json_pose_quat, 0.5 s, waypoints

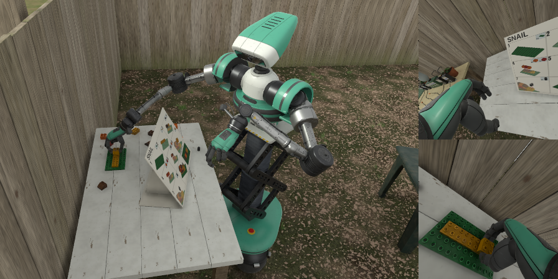R 633 -400 33, 1 -1 -100, 85 -53 1, 25, tips 16 26 124, 24 66 125, 7 66 124, -10 43 56, -22 42 51. L 461 193 265, 0 0 -100, -100 0 0, 53, tips 15 -13 124, 24 -81 126, 6 -81 125, -10 -40 66, -21 -39 60. Base. Camera 1129 893 1001, -55 -63 -55, -77 63 5
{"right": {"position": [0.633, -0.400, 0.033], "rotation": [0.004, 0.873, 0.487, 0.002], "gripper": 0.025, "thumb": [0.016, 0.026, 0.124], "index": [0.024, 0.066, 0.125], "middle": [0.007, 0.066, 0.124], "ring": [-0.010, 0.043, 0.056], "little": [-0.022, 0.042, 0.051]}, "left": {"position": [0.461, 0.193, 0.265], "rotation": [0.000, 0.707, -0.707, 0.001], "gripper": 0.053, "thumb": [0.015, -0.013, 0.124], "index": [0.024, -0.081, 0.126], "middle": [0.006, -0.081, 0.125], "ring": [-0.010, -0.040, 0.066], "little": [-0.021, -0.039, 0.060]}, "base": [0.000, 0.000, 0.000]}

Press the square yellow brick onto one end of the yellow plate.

{"right": {"position": [0.632, -0.400, 0.017], "rotation": [0.003, 0.873, 0.487, -0.001], "gripper": 0.011, "thumb": [0.019, 0.062, 0.109], "index": [0.021, 0.047, 0.118], "middle": [0.006, 0.049, 0.117], "ring": [-0.010, 0.042, 0.056], "little": [-0.021, 0.041, 0.051]}, "left": {"position": [0.462, 0.192, 0.264], "rotation": [0.000, 0.707, -0.707, 0.000]}}
